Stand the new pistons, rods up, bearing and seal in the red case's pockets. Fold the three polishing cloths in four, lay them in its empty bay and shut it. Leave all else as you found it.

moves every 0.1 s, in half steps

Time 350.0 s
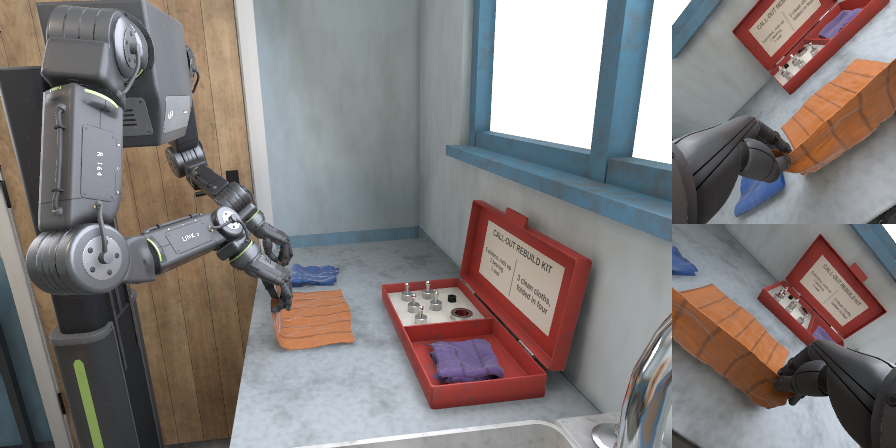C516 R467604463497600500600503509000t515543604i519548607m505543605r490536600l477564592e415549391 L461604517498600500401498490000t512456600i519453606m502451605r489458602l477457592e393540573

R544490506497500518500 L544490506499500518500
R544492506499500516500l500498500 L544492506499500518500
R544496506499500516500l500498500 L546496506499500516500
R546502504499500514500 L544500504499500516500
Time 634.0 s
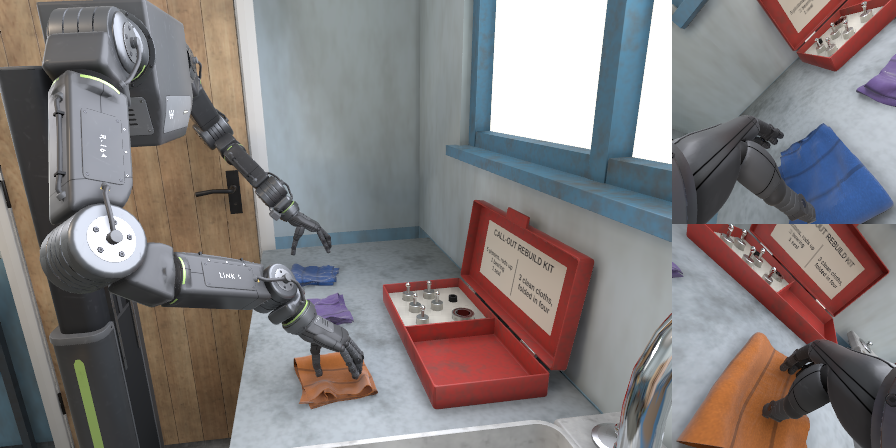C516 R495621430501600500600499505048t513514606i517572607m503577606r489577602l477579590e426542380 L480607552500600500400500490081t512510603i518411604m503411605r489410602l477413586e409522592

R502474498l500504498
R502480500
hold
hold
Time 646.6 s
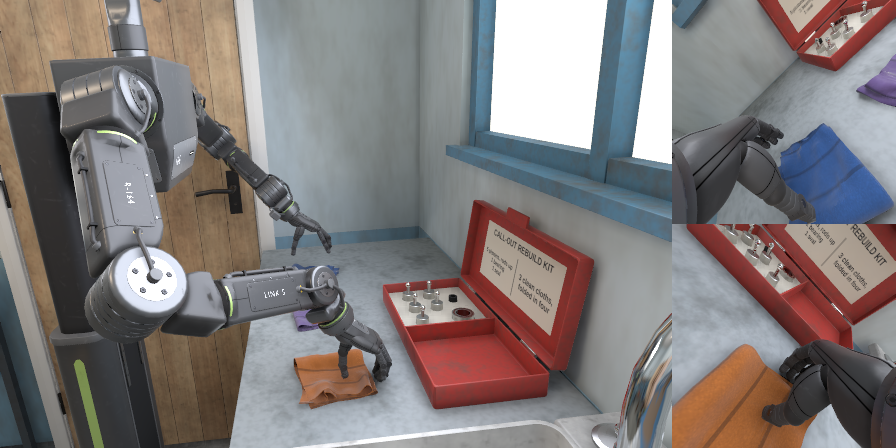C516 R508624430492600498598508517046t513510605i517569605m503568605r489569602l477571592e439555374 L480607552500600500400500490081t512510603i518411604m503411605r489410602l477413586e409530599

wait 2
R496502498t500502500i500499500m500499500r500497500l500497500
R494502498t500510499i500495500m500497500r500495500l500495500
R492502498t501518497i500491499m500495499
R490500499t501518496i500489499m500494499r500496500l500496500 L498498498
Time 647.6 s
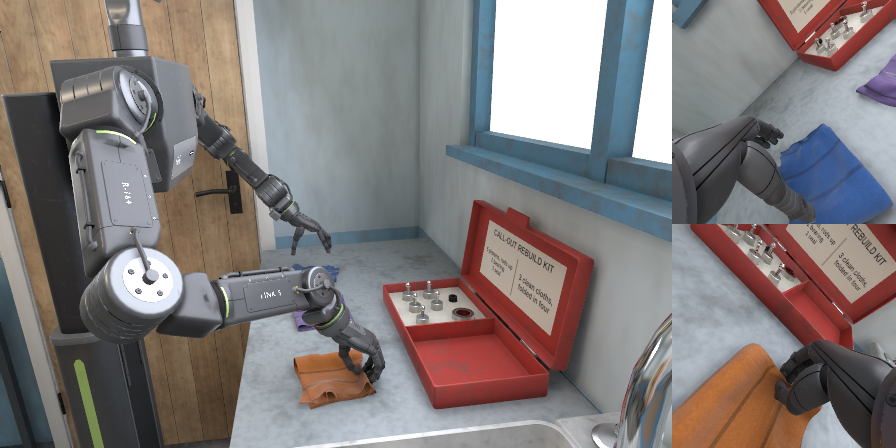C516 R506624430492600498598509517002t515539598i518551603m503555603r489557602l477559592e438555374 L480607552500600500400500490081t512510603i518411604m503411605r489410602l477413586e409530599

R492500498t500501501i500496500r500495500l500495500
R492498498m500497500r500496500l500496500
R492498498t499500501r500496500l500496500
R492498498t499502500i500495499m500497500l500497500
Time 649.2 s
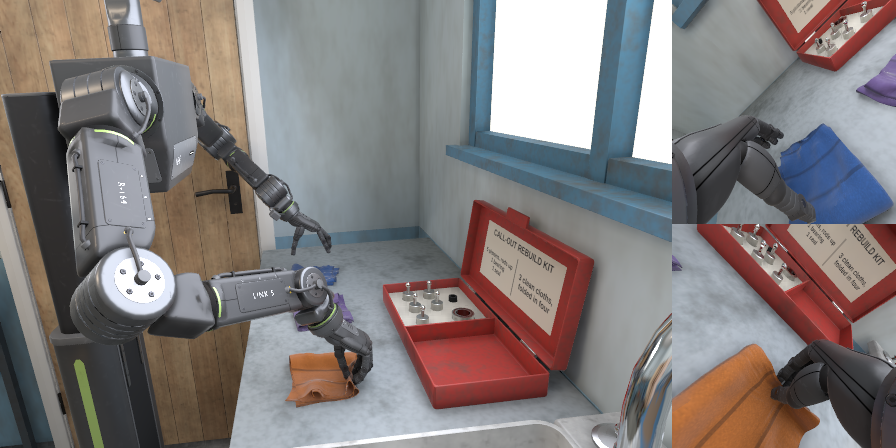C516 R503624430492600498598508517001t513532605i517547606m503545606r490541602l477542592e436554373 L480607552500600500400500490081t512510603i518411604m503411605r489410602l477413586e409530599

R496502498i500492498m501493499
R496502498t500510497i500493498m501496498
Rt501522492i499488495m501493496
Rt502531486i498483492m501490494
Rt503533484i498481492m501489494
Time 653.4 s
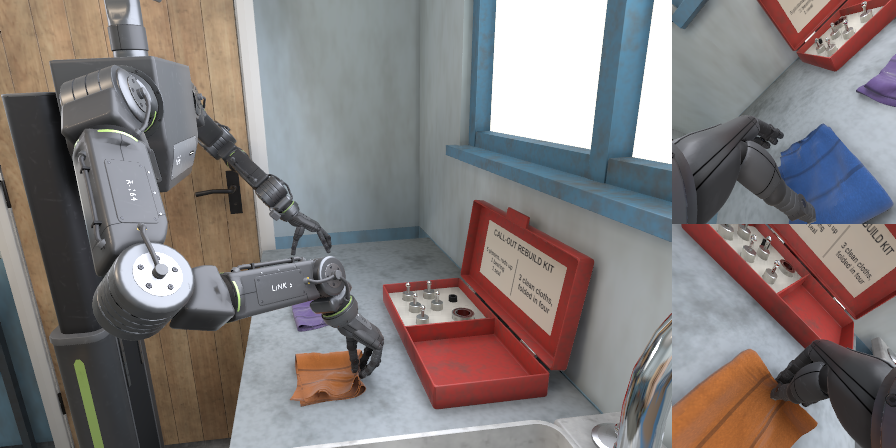C516 R508621430482598498597518514000t513532606i517545606m503544607r490539602l477540592e442554375 L480607552500600500400500490081t512510603i518411604m503411605r489410602l477413586e409530599

R520484501498504508500
R520484501498504508500
R520484501498502508500
R522484501498502508500
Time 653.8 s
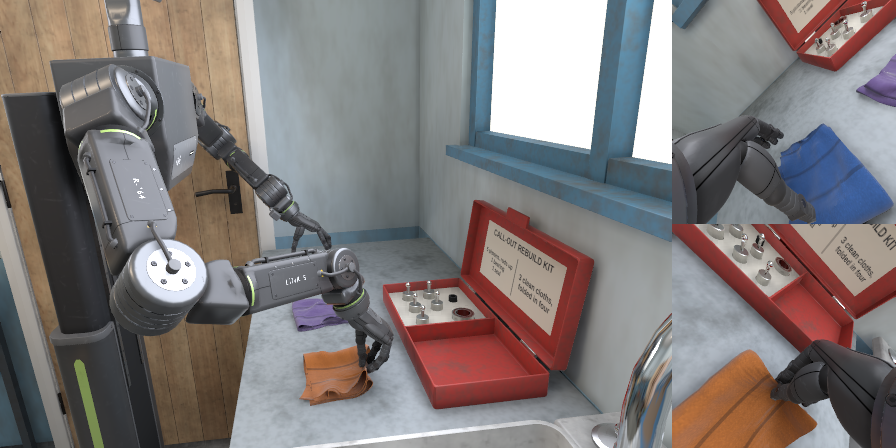C516 R511618430478598498597522512000t513532606i517545606m503544607r490539602l477540592e446553377 L480607552500600500400500490081t512510603i518411604m503411605r489410602l477413586e409530599

R522486501498502508500e529492511
R522484501498504508500
R520486501
R518486503500502506500
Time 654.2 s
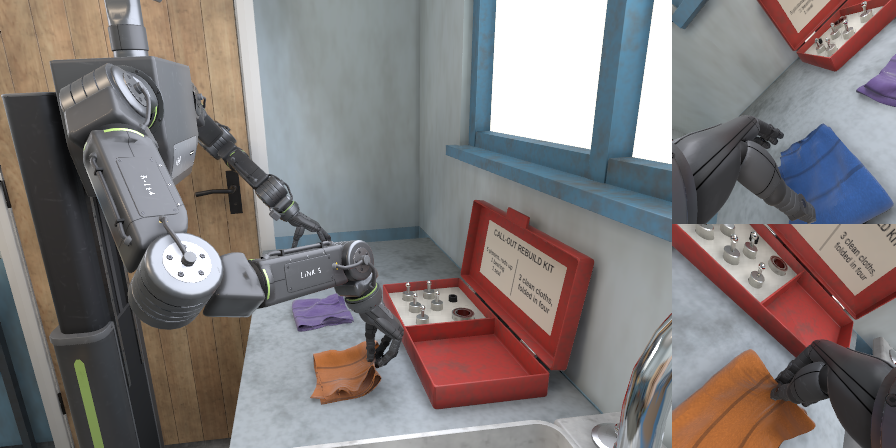C516 R515616430473596497596527509000t513532606i517545606m503544607r490539602l477540592e450552378 L480607552500600500400500490081t512510603i518411604m503411605r489410602l477413586e409530599

R520486501500500504500
R520486501500500504500
R520484501500500504500
R520486501500500504500
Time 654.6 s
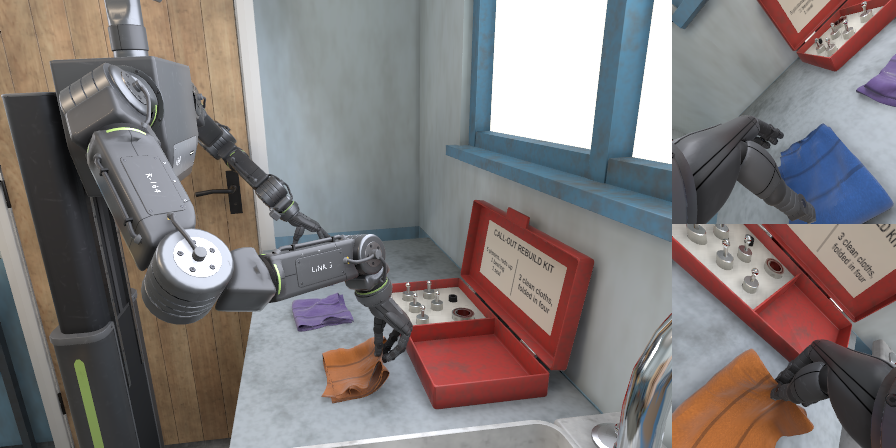C516 R519614431470595497595530509000t513532606i517545606m503544607r490539602l477540592e453552380 L480607552500600500400500490081t512510603i518411604m503411605r489410602l477413586e409530599

R520484501500500504500
R520486501498500504500
R520486501
R520486501498500502500
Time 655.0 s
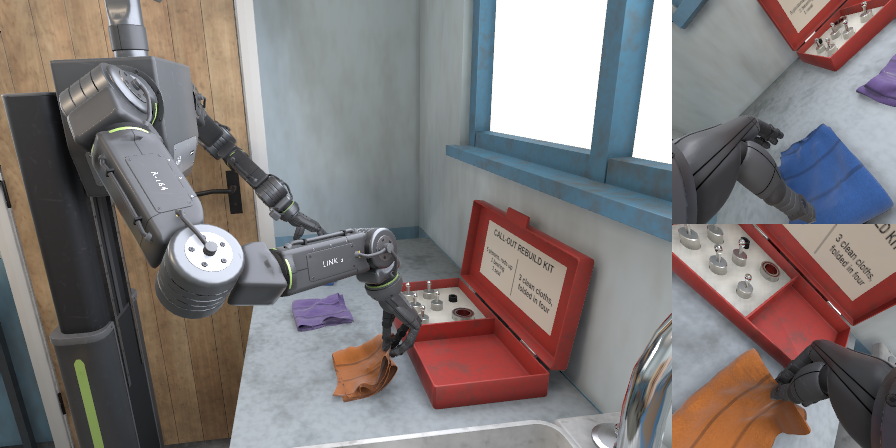C516 R522611431468595497594532509000t513532606i517545606m503544607r490539602l477540592e457551382 L480607552500600500400500490081t512510603i518411604m503411605r489410602l477413586e409530599

R518486501500500504500
R518486501
hold
R506494500
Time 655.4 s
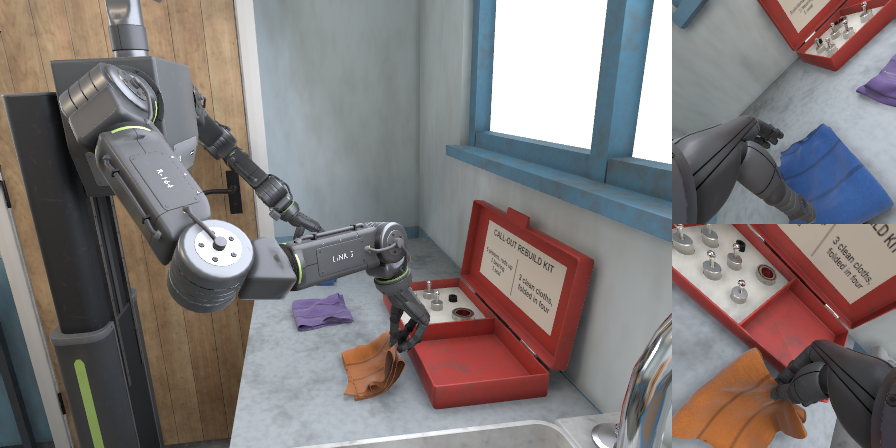C516 R526609431466594497594534509000t513532606i517545606m503544607r490539602l477540592e459550384 L480607552500600500400500490081t512510603i518411604m503411605r489410602l477413586e409530599

hold
hold
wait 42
R504498500
R510496499
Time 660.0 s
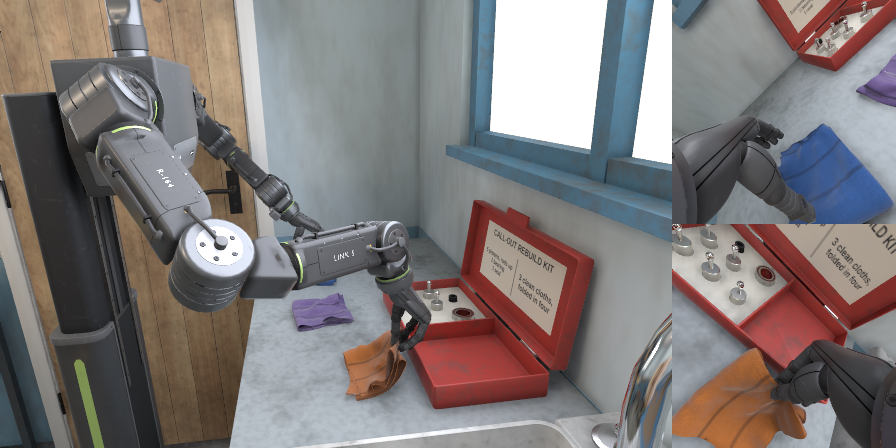C516 R526609431466594497594534509000t513532606i517545606m503544607r490539602l477540592e460550384 L480607552500600500400500490081t512510603i518411604m503411605r489410602l477413586e409530599

R514494499
R516492499
R516492501
R516494499
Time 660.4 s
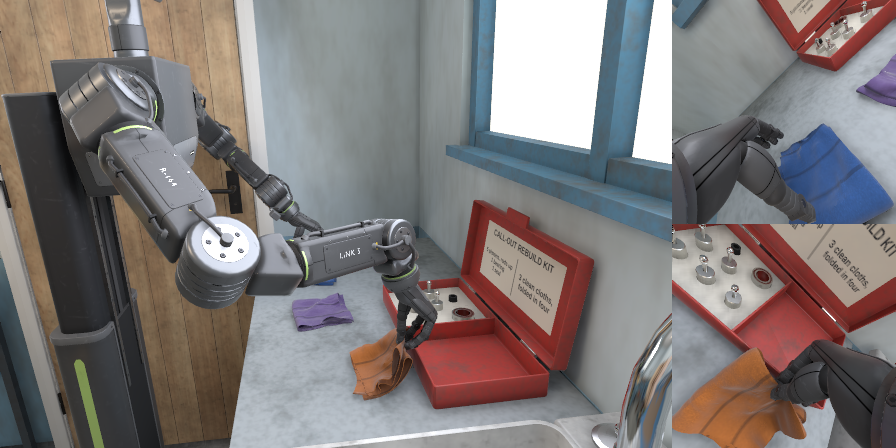C516 R529608431466594497594534509000t513532606i517545606m503544607r490539602l477540592e461550386 L480607552500600500400500490081t512510603i518411604m503411605r489410602l477413586e409530599

R518494499498500500500
R518496499
R520496501
R520498501500500498500
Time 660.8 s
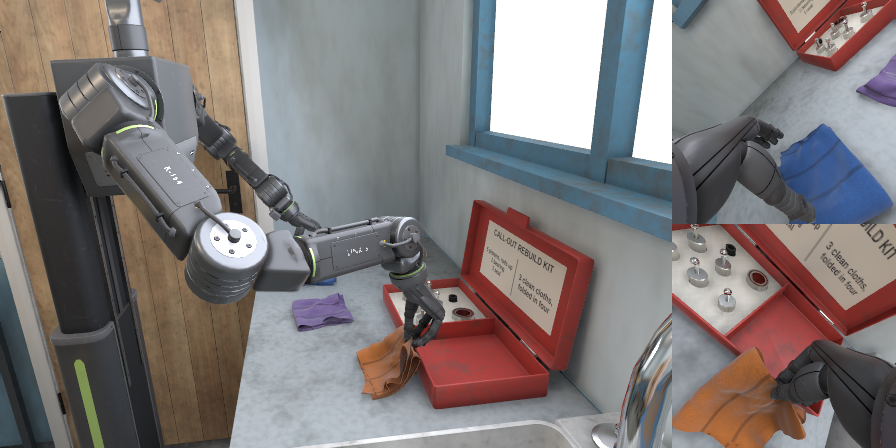C516 R532608431466594496593534509000t513532606i517544606m503544607r490539602l477540592e464549388 L480607552500600500400500490081t512510603i518411604m503411605r489410602l477413586e409530599

R522498501
R522500499500500496500
R522500501502500496500
R522500501
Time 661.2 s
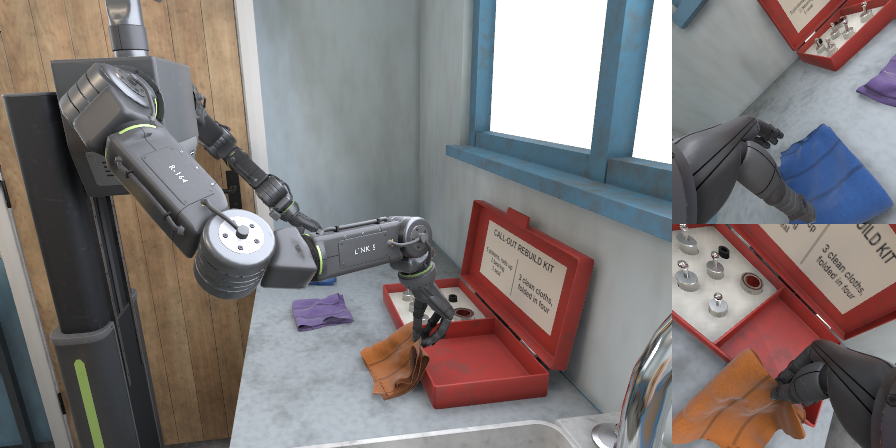C516 R537608432467594496594533509000t513532606i517544606m503544607r490539602l477540592e466549390 L480607552500600500400500490081t512510603i518411604m503411605r489410602l477413586e409530599

R522500501500500496500
R522502499500500496500
R522502501500500496500
R522500501
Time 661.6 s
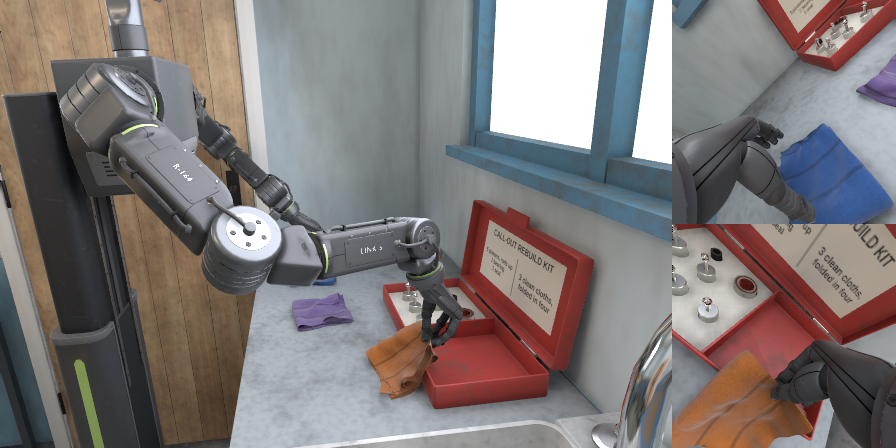C516 R541608432469595497595531509000t513532606i517545606m503544607r490539602l477540592e468548393 L480607552500600500400500490081t512510603i518411604m503411605r489410602l477413586e409530599

R522500499500500496500
R522502501
R520502501502500494500
R520502501502502494500
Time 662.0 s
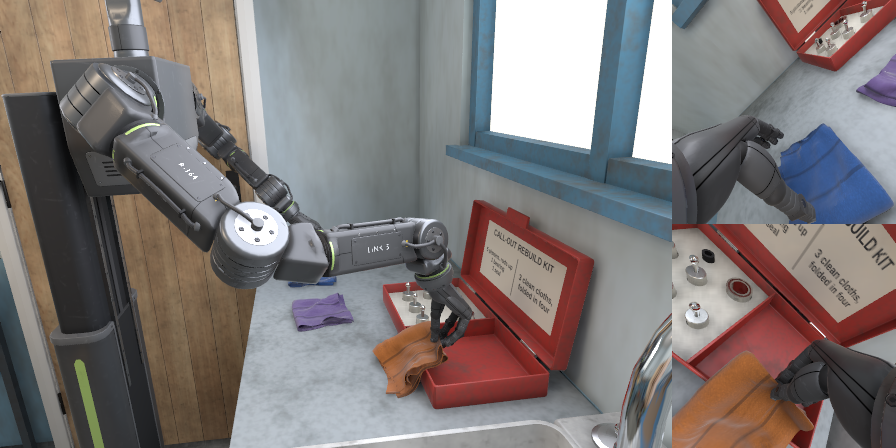C516 R545609432471596497595530509000t513532606i517545606m503544607r490539602l477540592e470548396 L480607552500600500400500490081t512510603i518411604m503411605r489410602l477413586e409530599

R518504499
R518504501500500494500
R518504501500500494500
R518504501500500494500
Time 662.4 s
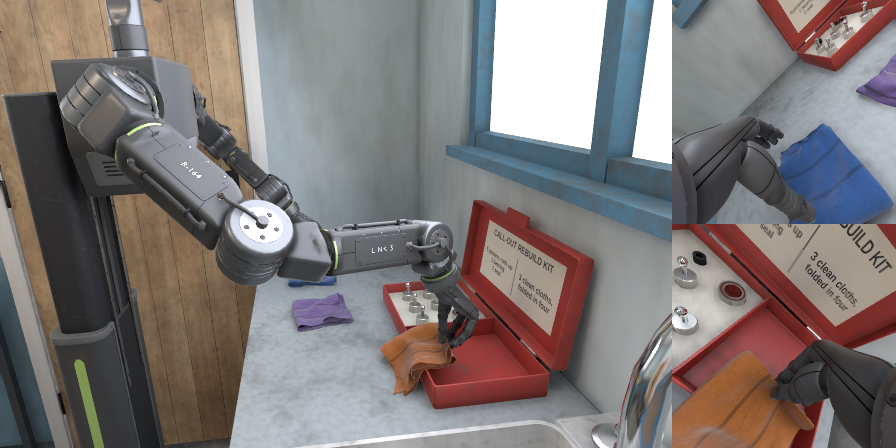C516 R549609432474596497596526509000t513532606i517545606m503544607r490539602l477540592e471548398 L480607552500600500400500490081t512510603i518411604m503411605r489410602l477413586e409530599

R518504499500500494500
R520504501502500494500
R520504501
R520504501502500494500
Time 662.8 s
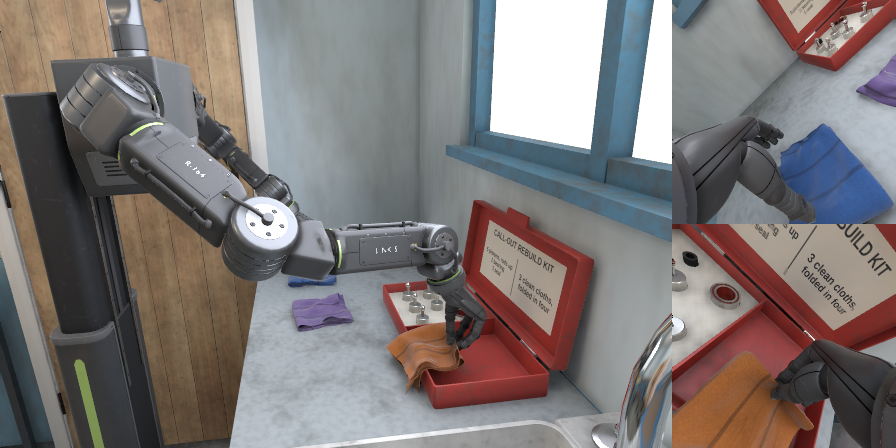C516 R552610433477597498597524509000t513532606i517545606m503544607r490539602l477540592e473547400 L480607552500600500400500490081t512510603i518411604m503411605r489410602l477413586e409530599

R518504501
R518504501500500494500
R516502501500500494500
R516502499
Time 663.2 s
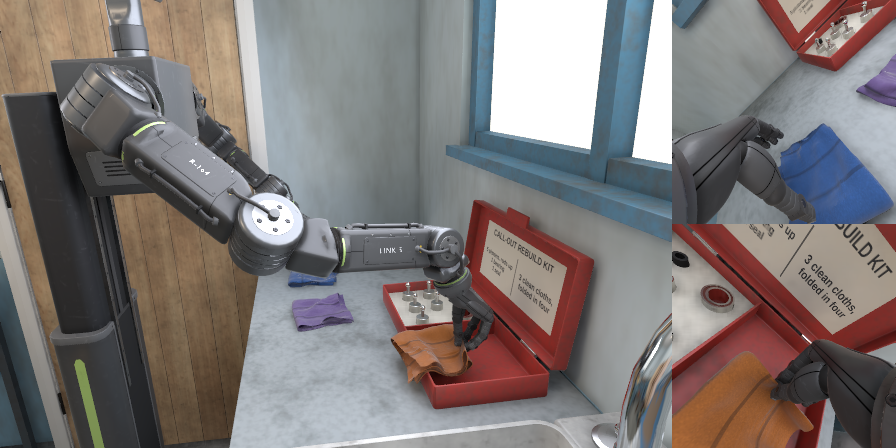C516 R556611433479598498597521509000t513532606i517545606m503544607r490539602l477540592e474547403 L480607552500600500400500490081t512510603i518411604m503411605r489410602l477413586e409530599

hold
R504500500
hold
hold
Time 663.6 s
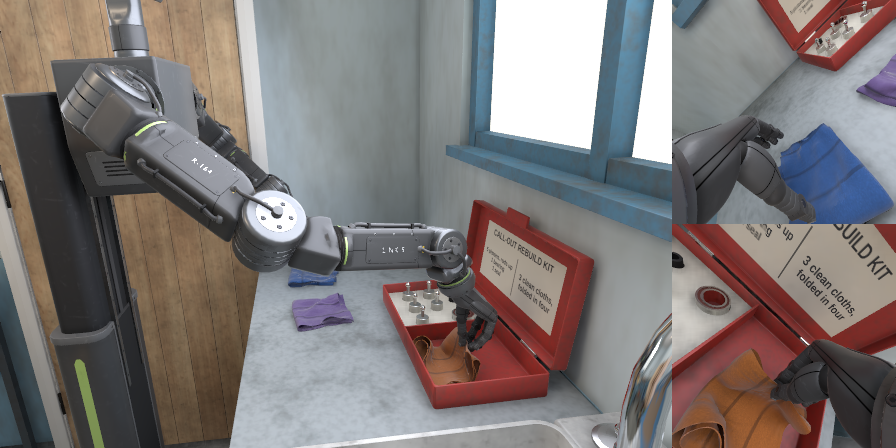C516 R557612433480598498598520509000t513532606i517545606m503544607r490539602l477540592e475546405 L480607552500600500400500490081t512510603i518411604m503411605r489410602l477413586e409530599

hold
hold
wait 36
R502502500
R506506500500500498500
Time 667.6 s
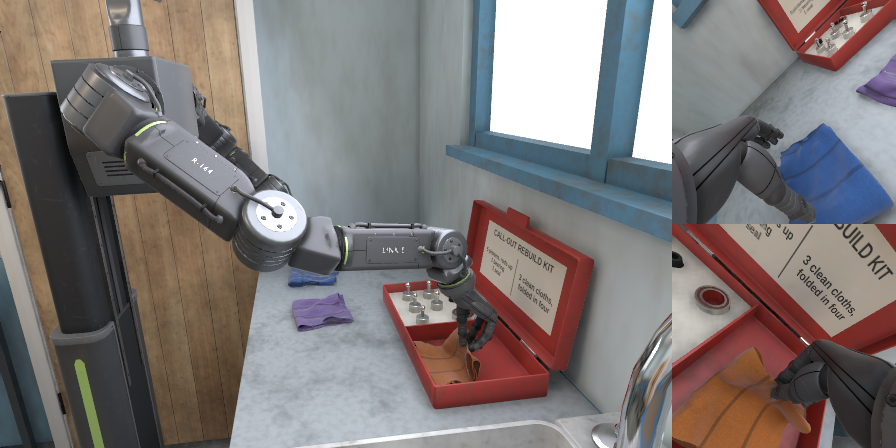C516 R558612433480598498598520509000t513532606i517545606m503544607r490539602l477540592e475546405 L480607552500600500400500490081t512510603i518411604m503411605r489410602l477413586e409530599

R510508501
R512508501502500498500
R512508501502500498500
R512508499
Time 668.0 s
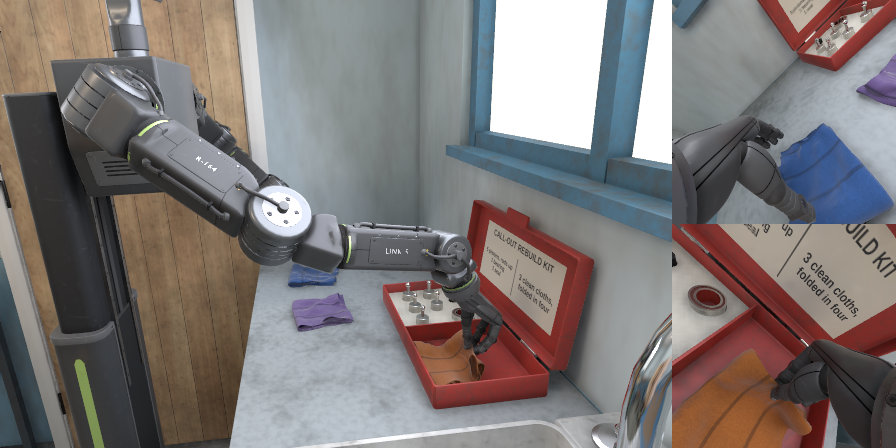C516 R560614433481598498598519509000t513532606i517545606m503544607r490539602l477540592e477545408 L480607552500600500400500490081t512510603i518411604m503411605r489410602l477413586e409530599

R510508501500500498500
R510508499500500496500
R510508501
R508510502
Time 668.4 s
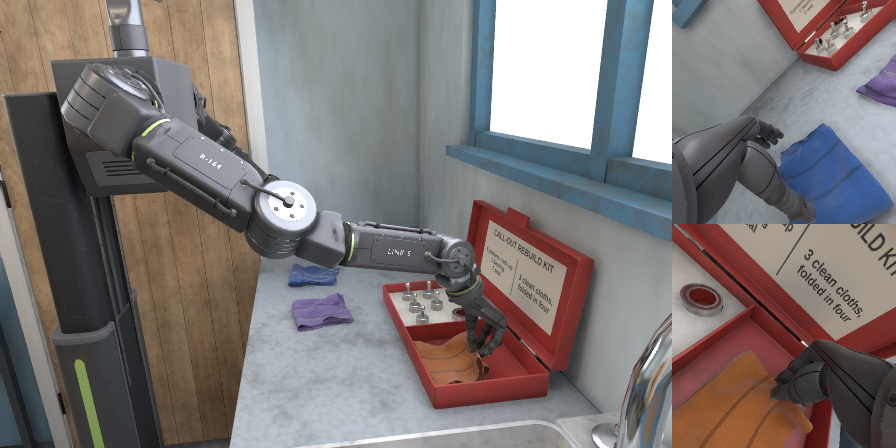C516 R562616434483598498598517510000t513532606i517545606m503544607r490539602l477540592e478544412 L480607552500600500400500490081t512511603i518411604m503411605r489410602l477413586e409530599

R508510500
R508510500
R508508500
R506508502
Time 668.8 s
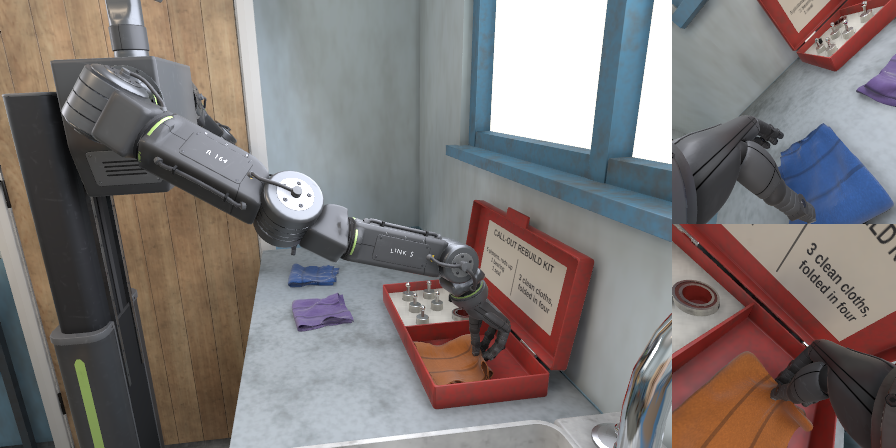C516 R564618434483599498598517510000t513532606i517545606m503544607r490539602l477540592e481542418 L480607552500600500400500490081t512511603i518411604m503411605r489410602l477413586e409530599

R504506500
R500504500e523458565
Re517466551
hold
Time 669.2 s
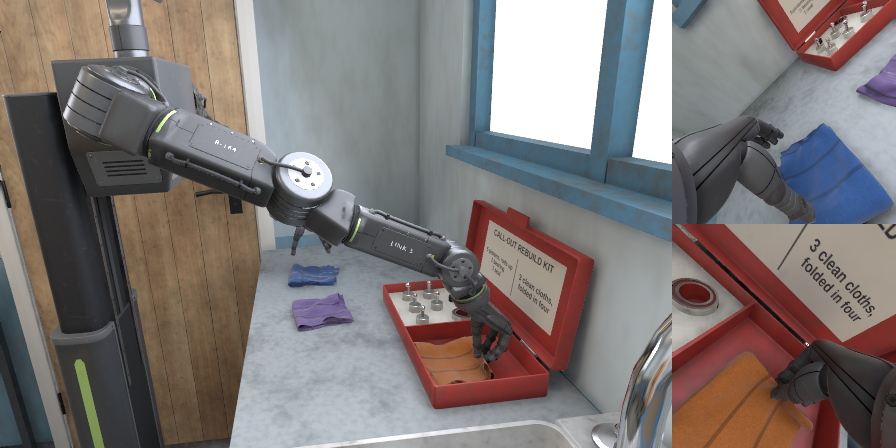C516 R565619434483599499598517510000t513532606i517545606m503544607r490539602l477540592e484536427 L480607552500600500400500490081t512511603i518411604m503411605r489410602l477413586e409530599

hold
hold
hold
hold
hold
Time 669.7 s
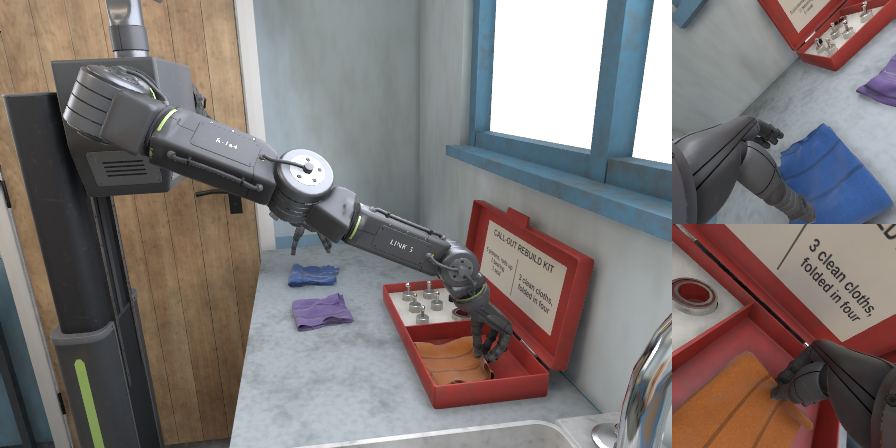C516 R565619434483599498598517509000t513532606i517545606m503544607r490539602l477540592e485535429 L480607552500600500400500490081t512511603i518411604m503411605r489410602l477413586e409530599

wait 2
R494498498i499482492
Rt502523490i500489495m501495496r499504501l498504501
Rt500503497i500503499m500506498r499515502l498510501
R496498498t499489499i499512499m500512499r499516500l500518500
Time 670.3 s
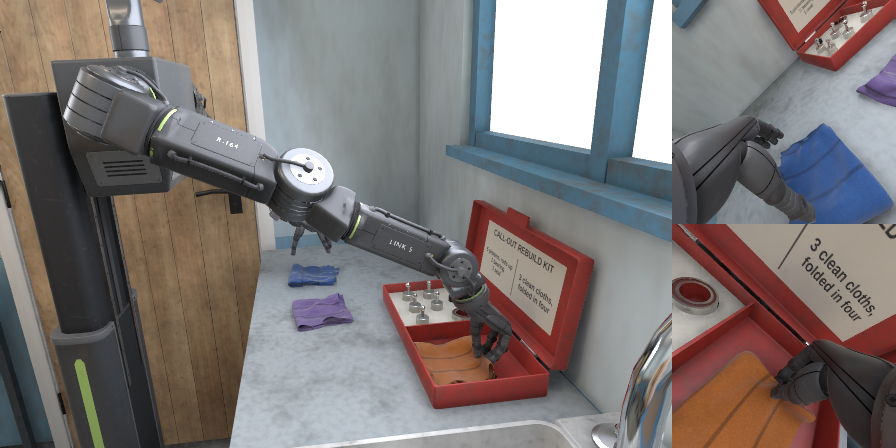C516 R565619434483599498598517509000t513533605i518546606m503546606r489544603l476544593e485535429 L480607552500600500400500490081t512511603i518411604m503411605r489410602l477413586e409530599

Rt499486499i500513499m500511499r500511499l501516500
Rt500486500i500511500m500509500r501507499l501509499
Rt500494500i500504500r501505500l501504499
Rm500502500
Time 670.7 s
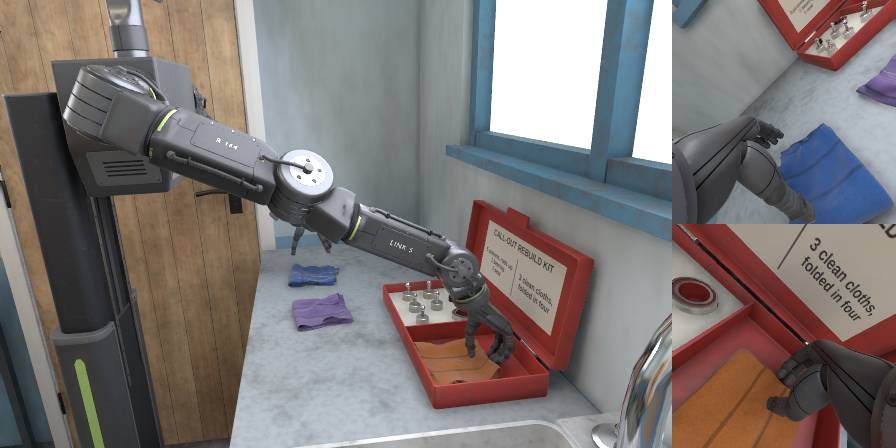C516 R565619434483599498598517509026t513520605i517559605m503558605r489557602l477559592e485535429 L480607552500600500400500490081t512511603i518411604m503411605r489410602l477413586e409530599

hold
hold
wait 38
R502496498502500492500e481538439
R500494500501500486500e467558410
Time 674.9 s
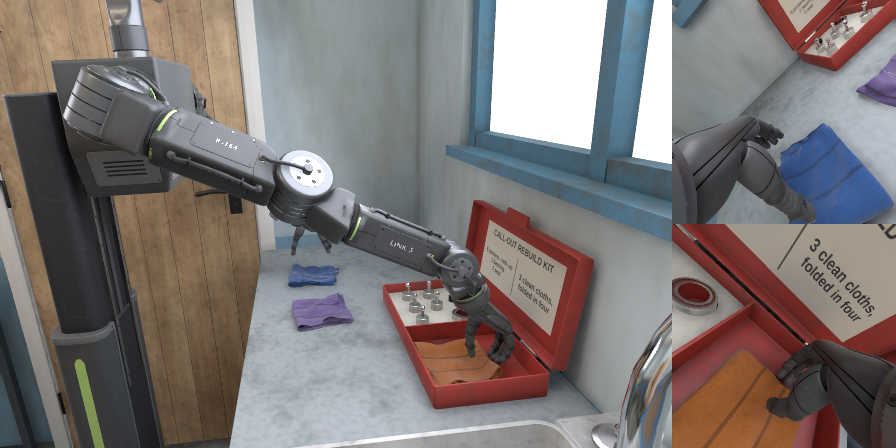C516 R566619434484599498598516509027t513519605i517559605m503559605r490559603l477561592e484537427 L480607552500600500400500490081t512511603i518411604m503411605r489410602l477413586e409530599

R496496498503500480500
R496494498503500476500
R498492498505500474500
R500488500503498476500
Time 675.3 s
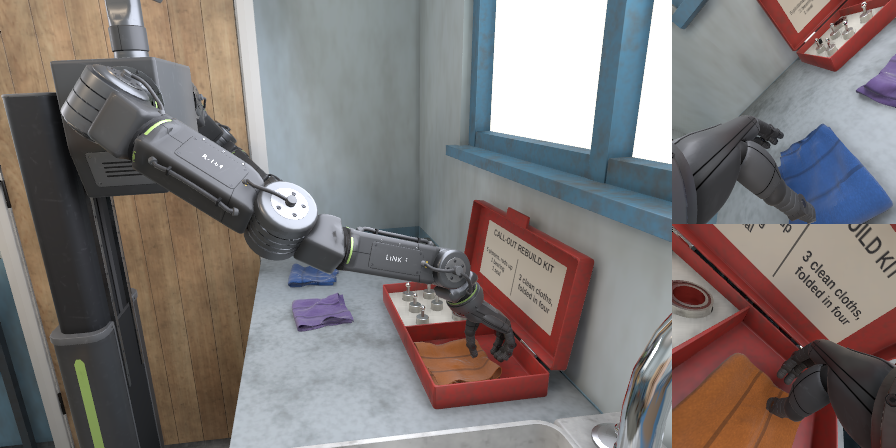C516 R566618434497600499600503509027t513519605i517559605m503559605r490559603l477561592e478545412 L480607552500600500400500490081t512511603i518411604m503411605r489410602l477413586e409530599

R500484502503498482500
R498480502503500486500
R498476500503500490500
R496474498501500490500
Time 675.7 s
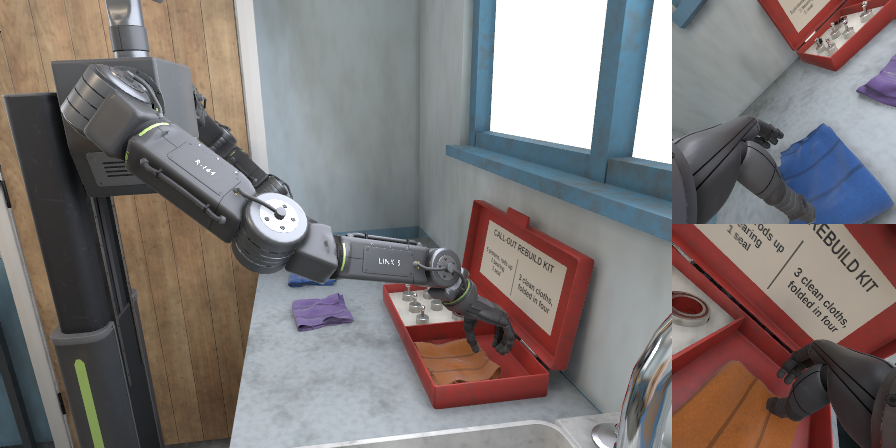C516 R567615435506600501599493510027t513519605i517559605m503559605r490559603l477561592e475548406 L480607552500600500400500490081t512511603i518411604m503411605r489410602l477413586e409530599

R496472498502500492500
R494472500502500492500
R492474500502500492500
R490474501502498492500
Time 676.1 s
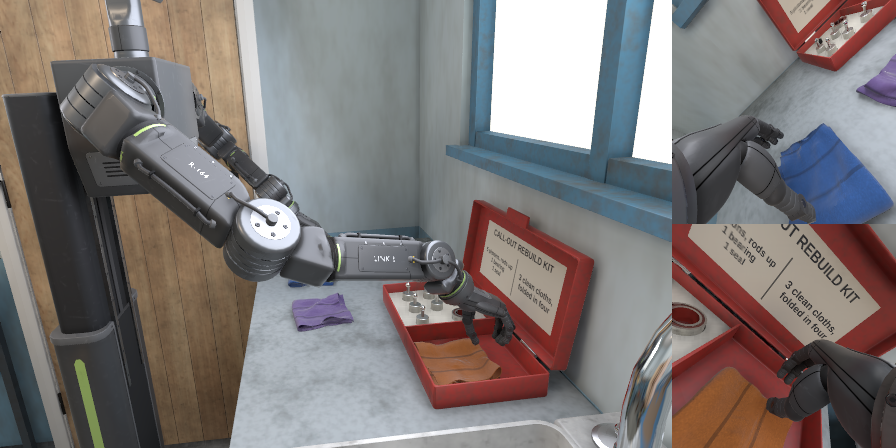C516 R566611435511599501599489510027t513519605i517559605m503559605r490559603l477561592e472549402 L480607552500600500400500490081t512511603i518411604m503411605r489410602l477413586e409530599

R486470501500494496500
R476464505500490500500
R468460506500486502500
R460458508500484502500
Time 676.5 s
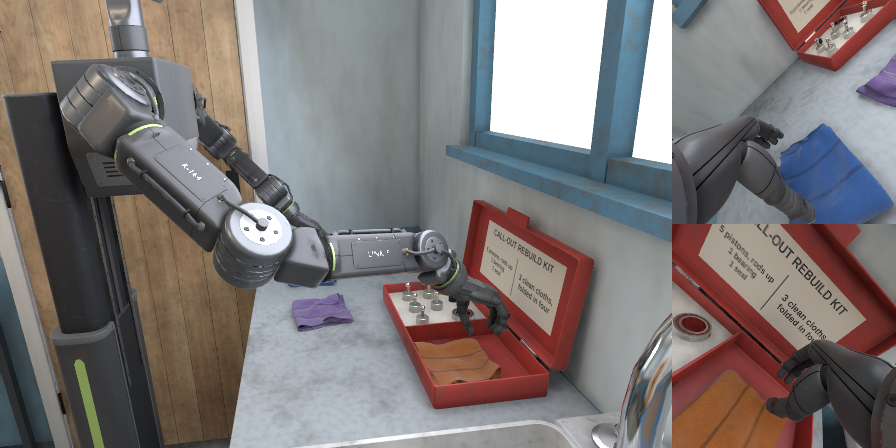C516 R563605435513599502598487514027t513519605i517559605m503559605r490559603l477561592e470549396 L480607552500600500400500490081t512511603i518411604m503411605r489410602l477413586e409530599

R458456508500484502500
R458456508500484504500
R462462506500486504500
R470470506500488504500
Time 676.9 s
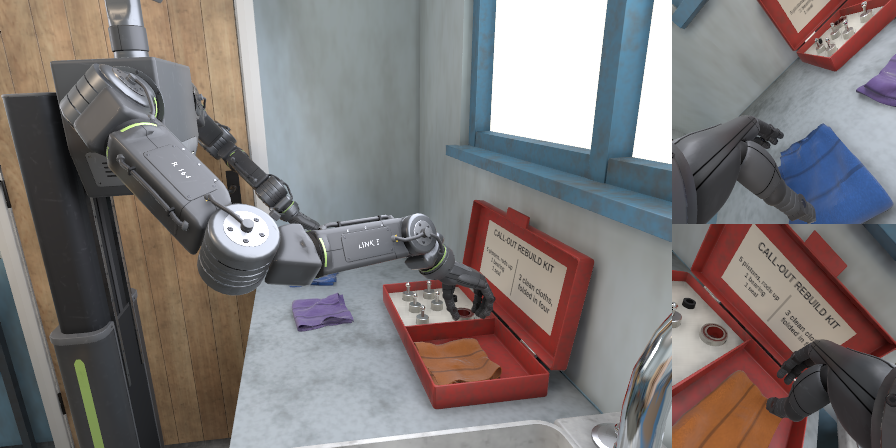C516 R558599437512599503597488522027t513519605i517559605m503559605r490559603l477561592e467547389 L480607552500600500400500490081t512511603i518411604m503411605r489410602l477413586e409530599

R478480503500492502500
hold
hold
hold
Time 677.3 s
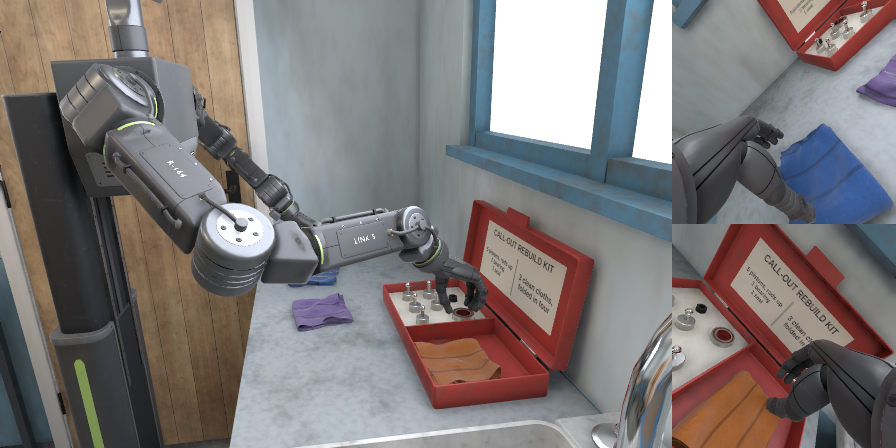C516 R554596438510599503596489527027t513519605i517559605m503559605r490559603l477561592e466546387 L480607552500600500400500490081t512511603i518411604m503411605r489410602l477413586e409530599

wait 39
R490498507500496500500t500497500i500503500m500503500r500504500l500504500
R483500513500490500500t500491500i500509500m500509500r500509500l500509500
R469500524498482502500t500486500i500514500m500514500r500514500l500514500
R458502532498474502500t500483500i500517500m500517500r500516500l500514498
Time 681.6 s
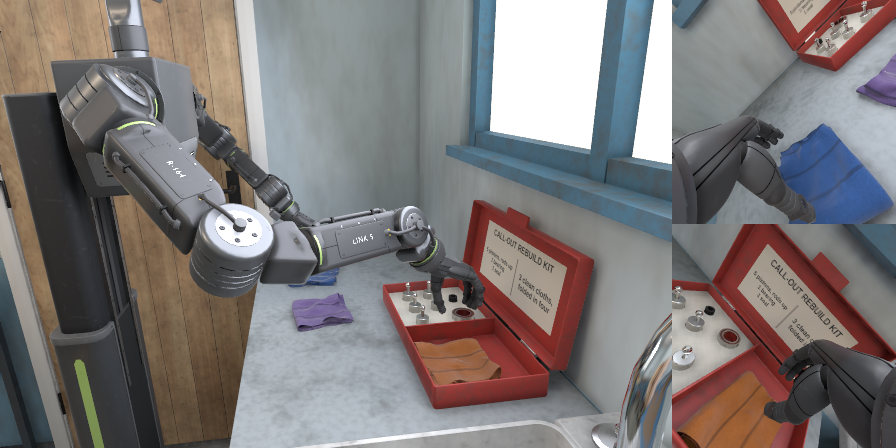C516 R552596440510599503594490531043t512511605i517568606m503568605r490568603l477571592e466546386 L480607552500600500400500490081t512511603i518411604m503411605r489410602l477413586e409530599

R448502541498468502500t500487500i500513500m500513500r500513499l500510497
R442502545498466502500l500505498
R440502547500464502500e497490488
R438502547500462504500t500499500r500501500
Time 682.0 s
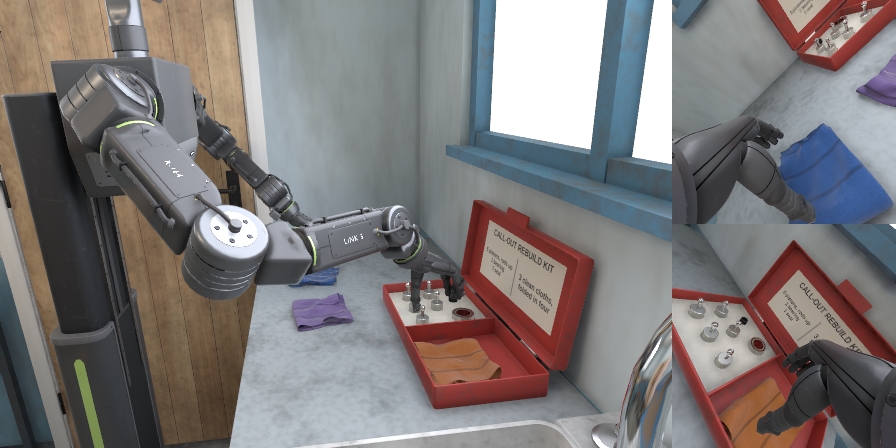C516 R543596447508600503587491549069t512499605i518580606m503580605r490581602l477580590e464546384 L480607552500600500400500490081t512511603i518411604m503411605r489410602l477413586e409530599

R438502547498462504500l500502499
R438502547498462504500
R438502549498464502500
R438502549500464502500
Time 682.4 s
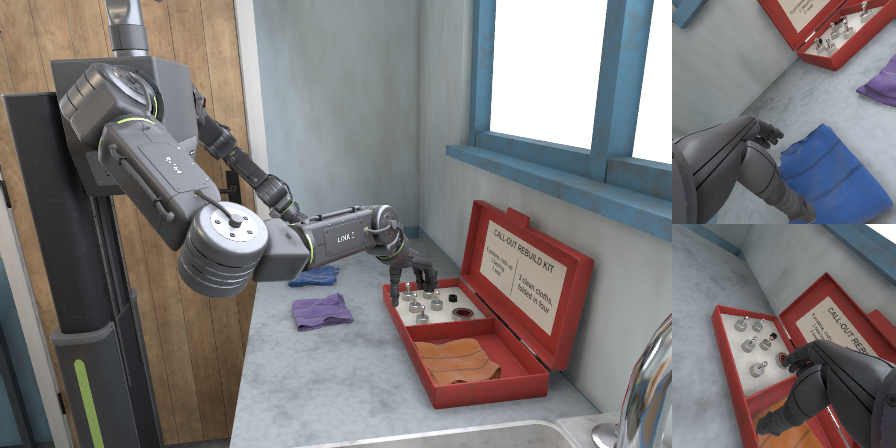C516 R533597456506600504574493567069t512498605i518580606m503580605r490581602l477580590e464544383 L480607552500600500400500490081t512511603i518411604m503411605r489410602l477413586e409530599

R438504549500464502500
R438504547498462504500
R440506547498464504500
R442508545498466502500
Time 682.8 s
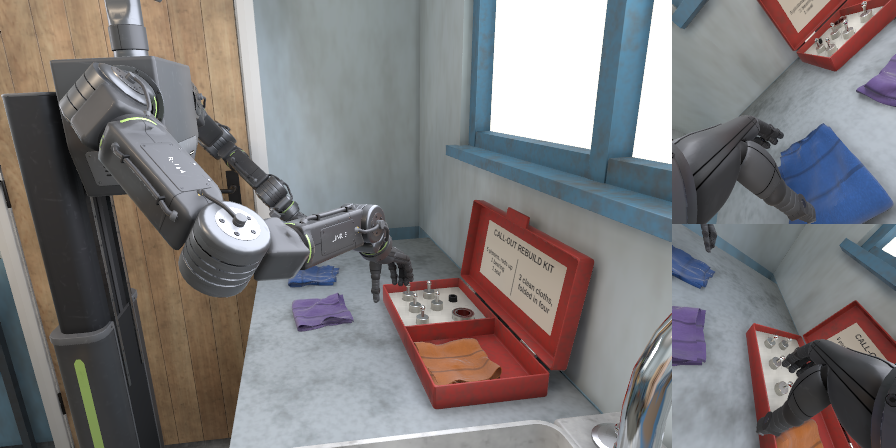C516 R523598464503600504558495582069t512498605i518580606m503580605r490581602l477580590e465545384 L480607552500600500400500490081t512511603i518411604m503411605r489410602l477413586e409530599

R444512545500466502500
R444512545500466500500
R444514545500466500500
R444514543498468500500
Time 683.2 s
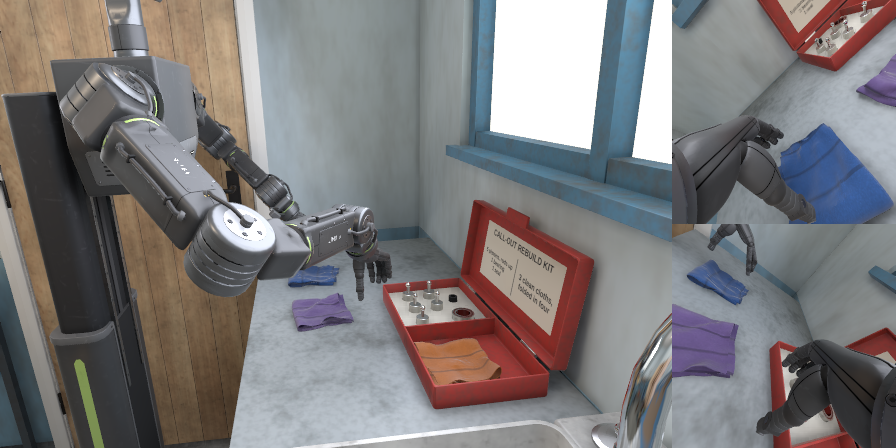C516 R514600472502600504540496591069t512498605i518580606m503580605r490581602l477580590e466546386 L480607552500600500400500490081t512511603i518411604m503411605r489410602l477413586e409530599

R444514545498468502500
R444514543498468502500
R444514545498468502500
R444516543498468500500
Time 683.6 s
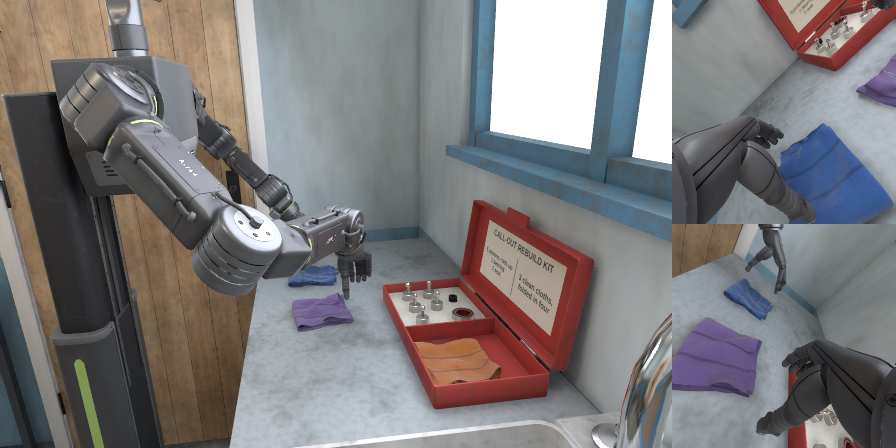C516 R504603480501600503522497597069t512498605i518580606m503580605r490581602l477580590e467548391 L480607552500600500400500490081t512511603i518411604m503411605r489410602l477413586e409530599

R444516545500466500500
R444516543500466500500
R444514545500468502500
R446516543498468500500
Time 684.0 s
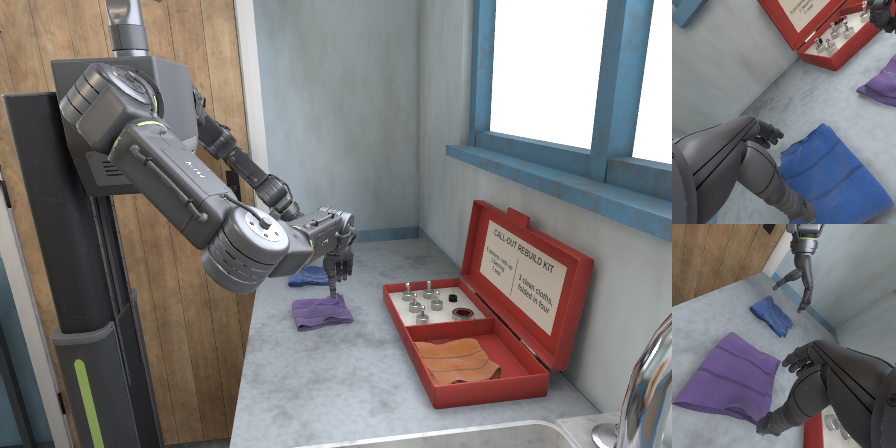C516 R495606488500600502503498600069t512498605i518580606m503580605r490581602l477580590e469549396 L480607552500600500400500490081t512511603i518411604m503411605r489410602l477413586e409530599

R452516539498470500500
R458518532498472500500
R469522522
R479526513500490500500
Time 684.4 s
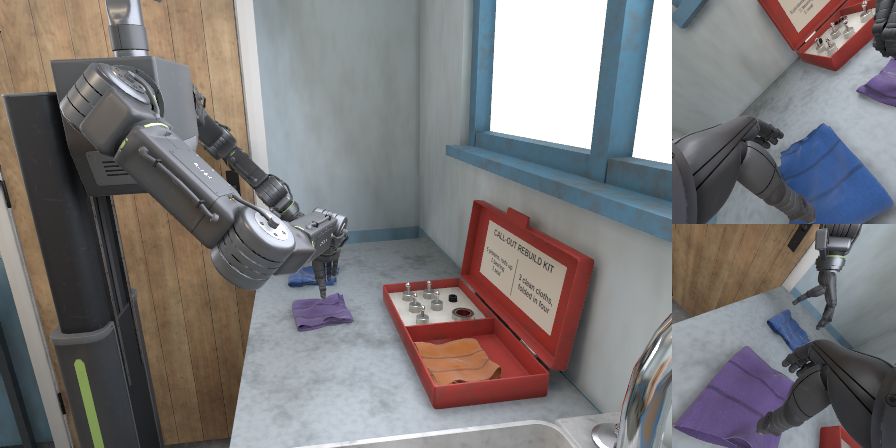C516 R488609494500600501487499599069t512498605i518580606m503580605r490581602l477580590e470551402 L480607552500600500400500490081t512511603i518411604m503411605r489410602l477413586e409530599

R486528507
R492530500
R494528498
R496526498
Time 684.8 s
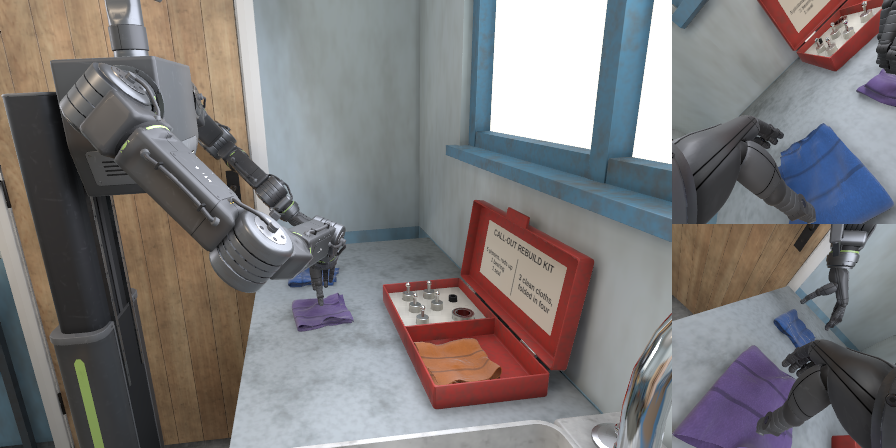C516 R487614495500600501485499599069t512498605i518580606m503580605r490581602l477580590e468553404 L480607552500600500400500490081t512511603i518411604m503411605r489410602l477413586e409530599

hold
hold
R498502498
hold
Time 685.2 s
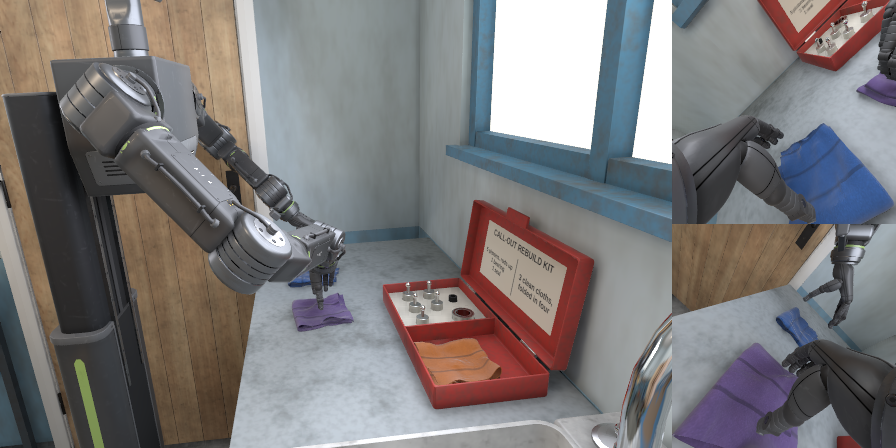C516 R486616495500600501485499599069t512498605i518580606m503580605r490581602l477580590e468554405 L480607552500600500400500490081t512511603i518411604m503411605r489410602l477413586e409530599

hold
hold
R498498498
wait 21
R498500498t500499500r500499500l499500500
R498506498t500502500i500499500m500499500r500498500
R498512498t501514501i500494501m500496500
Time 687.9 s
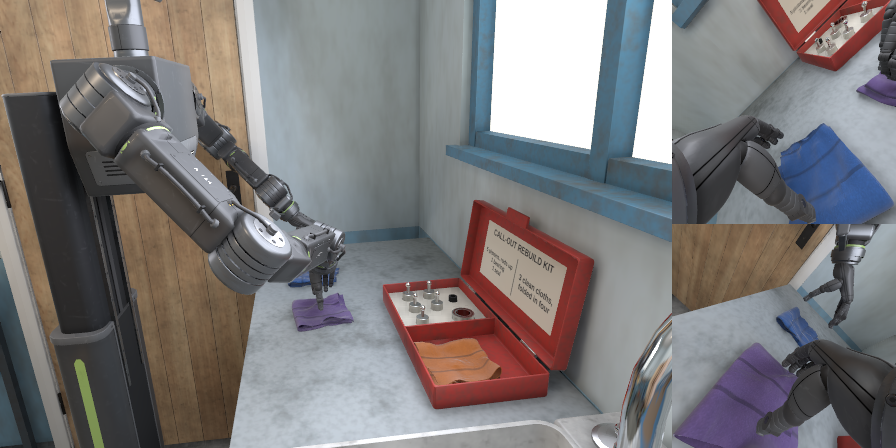C516 R486617495500600501485499599069t512498605i518580606m503580605r490580602l477579590e468554405 L480607552500600500400500490081t512511603i518411604m503411605r489410602l477413586e409530599

R498516498t500501500i500499500m500499500
R498518496t500512500i500493500m500496500l500502499
R498518496t500495499i500502499m500501500
R498518496m500501500
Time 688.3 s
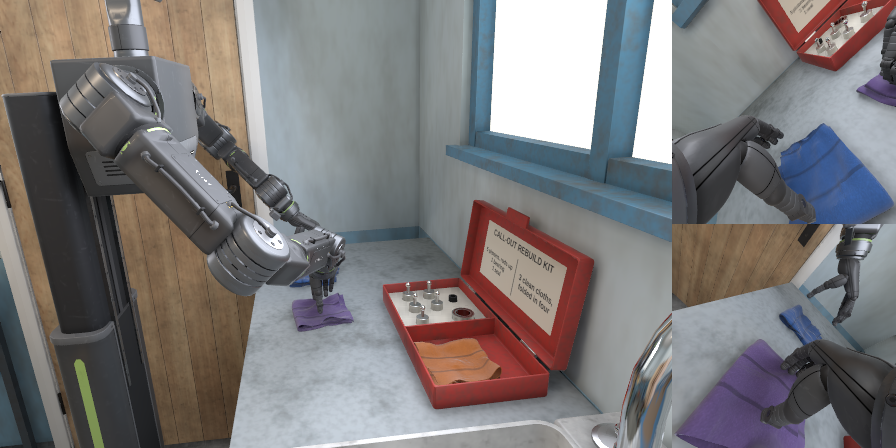C516 R486620495500600501485499599056t513507605i517575606m503577605r490579602l477578591e467555406 L480607552500600500400500490081t512511603i518411604m503411605r489410602l477413586e409530599

R500516498502500500500
R500512498
R498508498
R498506498
